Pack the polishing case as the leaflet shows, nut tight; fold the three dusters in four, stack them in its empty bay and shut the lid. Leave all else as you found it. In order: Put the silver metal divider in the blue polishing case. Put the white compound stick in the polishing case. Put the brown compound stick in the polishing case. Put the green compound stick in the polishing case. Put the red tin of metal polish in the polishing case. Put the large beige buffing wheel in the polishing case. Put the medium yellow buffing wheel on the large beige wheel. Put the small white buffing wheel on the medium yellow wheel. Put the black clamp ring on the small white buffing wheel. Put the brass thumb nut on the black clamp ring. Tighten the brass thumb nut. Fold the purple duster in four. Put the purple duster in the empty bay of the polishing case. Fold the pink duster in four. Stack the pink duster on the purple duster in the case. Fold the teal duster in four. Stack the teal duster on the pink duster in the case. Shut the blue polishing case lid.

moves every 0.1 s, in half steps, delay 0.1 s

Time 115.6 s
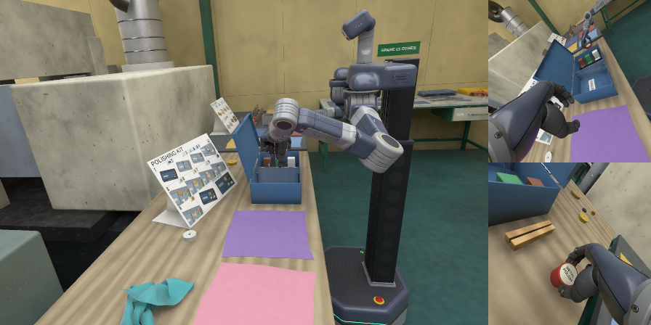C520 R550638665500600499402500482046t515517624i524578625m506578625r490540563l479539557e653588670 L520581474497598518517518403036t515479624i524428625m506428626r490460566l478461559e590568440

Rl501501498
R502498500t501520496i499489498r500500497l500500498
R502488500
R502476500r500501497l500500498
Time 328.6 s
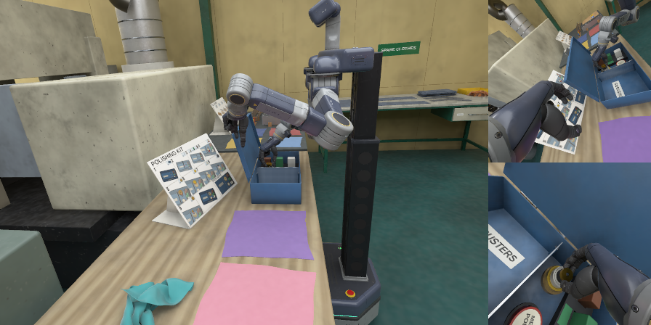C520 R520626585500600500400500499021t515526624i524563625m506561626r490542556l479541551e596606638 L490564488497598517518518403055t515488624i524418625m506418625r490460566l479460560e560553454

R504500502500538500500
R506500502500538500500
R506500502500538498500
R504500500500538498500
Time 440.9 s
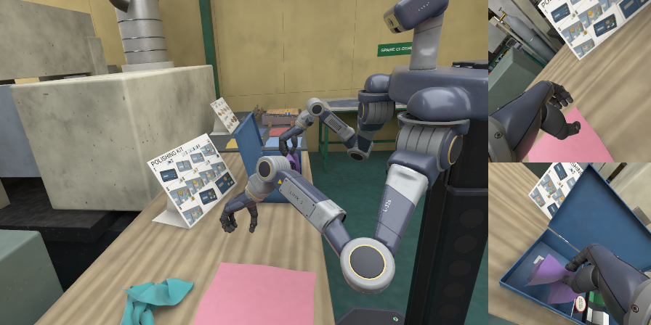C520 R540603543500600500401500517000t513537624i521550626m508552626r487548622l472549609e622603550 L487617431500600499590499457043t515482624i521424625m504424625r488424621l472423609e548595357

R516522495
R516524495
R512526499500502500500
R504524500
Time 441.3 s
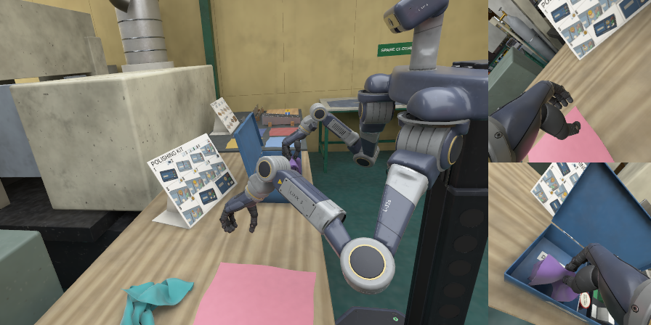C520 R543609543500600500401500517000t513537624i521550626m508552626r487548622l472549609e626608543 L487617431500600499590499457043t515482624i521424625m504424625r488424621l472423609e548595357

R498522500
R490518501
R482516503
R478514503
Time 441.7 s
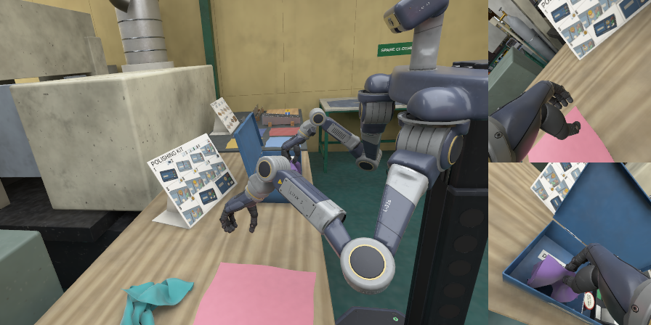C520 R541614543500600500402500518000t513537624i521550626m508552626r487548622l472549609e627611538 L487617431500600499590499457043t515482624i521424625m504424625r488424621l472423609e548595357

R478514503e489496511
R478512505
R478514505
R478514503
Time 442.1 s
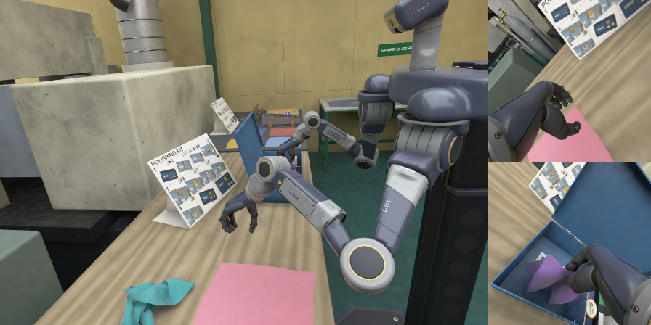C520 R536617544500600500402500518000t513537624i521550626m508552626r487548622l472549609e625611540 L487617431500600499590499457043t515482624i521424625m504424625r488424621l472423609e548595357

R480516501
R480516503
R482518503
R482518503
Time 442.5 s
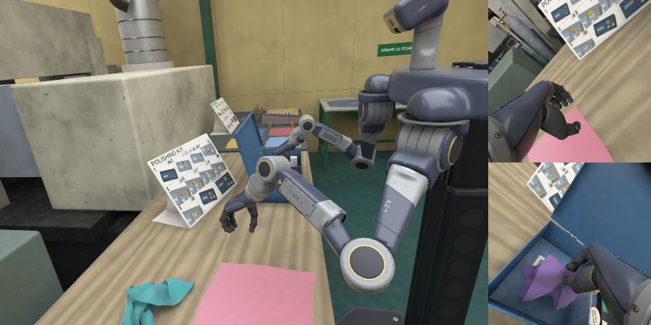C520 R531621545500600500402500518000t513537624i521550626m508552626r487548622l472549609e623611541 L487617431500600499590499457043t515482624i521424625m504424625r488424621l472423609e548595357

R482518503
R482518505
R482518503
R480516501
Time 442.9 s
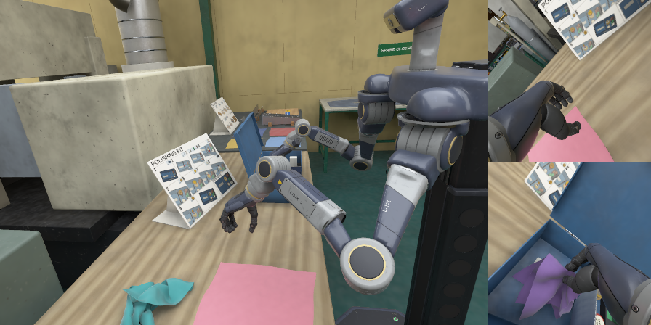C520 R526625546500600500402500518000t513537624i521550626m508552626r487548622l472549609e621611540 L487617431500600499590499457043t515482624i521424625m504424625r488424621l472423609e548595357

R482518503
R484520505
R486520503
R486520501
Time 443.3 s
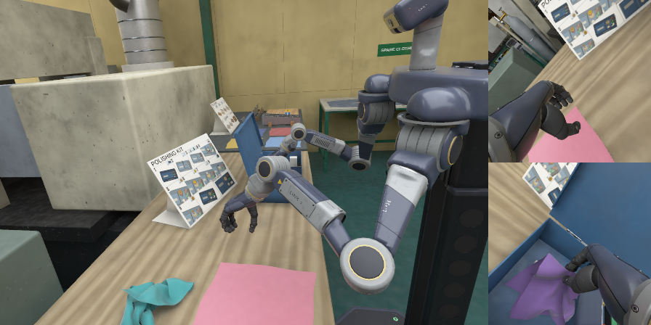C520 R522630547500600500402500518000t513537624i521550626m508552626r487548622l472549609e618612540 L487617431500600499590499457043t515482624i521424625m504424625r488424621l472423609e548595357

R486522501e494498504
R486522503
R486522503
R486520501
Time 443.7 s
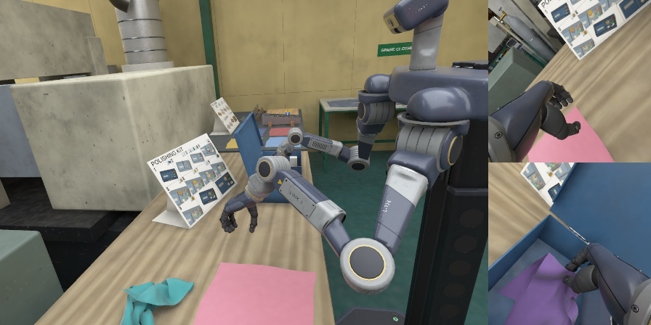C520 R519635547500600500402500518000t513537624i521550626m508552626r487548622l472549609e617612541 L487617431500600500590499457043t515482624i521424625m504424625r488424621l472423609e548595357

R488518501
R490516501
R492514501
R494510500
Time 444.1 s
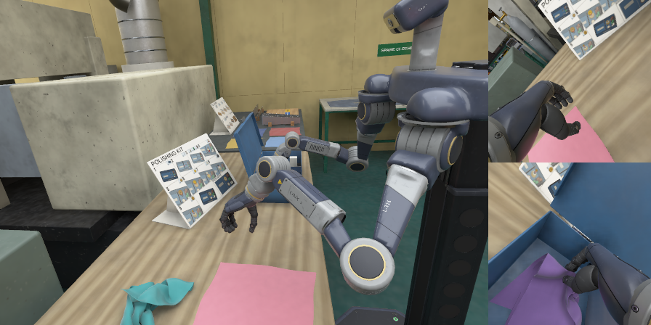C520 R516639548500600500402500518000t513537624i521550626m508552626r487548622l472549609e616612540 L487617431500600499590499457043t515482624i521424625m504424625r488424621l472423609e548595357

R496506500
R498504500
hold
hold
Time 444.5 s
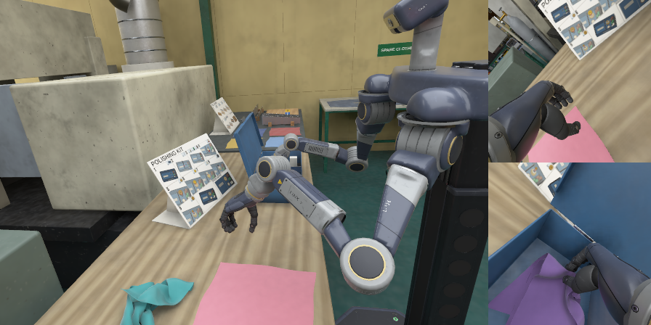C520 R514640548500600500402500518000t513537624i521550626m508552626r487548622l472549609e615612540 L487617431500600500590499457043t515482624i521424625m504424625r488424621l472423609e548595357

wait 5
R502500500
hold
hold
Rt506535483i497481491m497489494r500501500l500502500
Rt503517493i499496497m497500497r500510501l499509501
Rt502494499i499514500m498512499r500515500l499520501
Rt502485500i500518501m500517500r500523501l500522500
Rt502481501i499519500m500516500r501516500l501515499
